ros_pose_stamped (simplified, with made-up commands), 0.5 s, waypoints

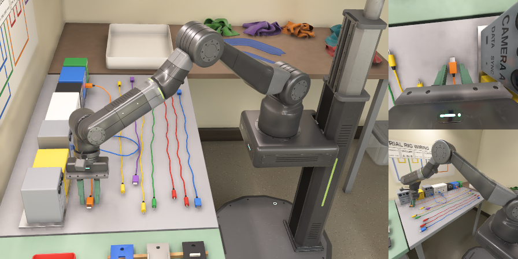R 699 326 814, 0 26 -97, 100 0 0, 30. Base. Camera 564 1259 1689, -13 -82 -56, -99 11 6
pose: {position: {x: 0.6992, y: 0.3255, z: 0.8143}, orientation: {x: -0.702, y: -0.701, z: -0.090, w: 0.092}}
gripper: {position: 0.0297}
base: {forward: 0.0000, left: 0.0000, turn_left: 0.000}

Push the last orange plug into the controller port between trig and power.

pose: {position: {x: 0.6972, y: 0.3207, z: 0.8296}, orientation: {x: -0.708, y: -0.695, z: -0.090, w: 0.091}}
gripper: {position: 0.0000}
base: {forward: -0.0001, left: 0.0000, turn_left: 0.000}
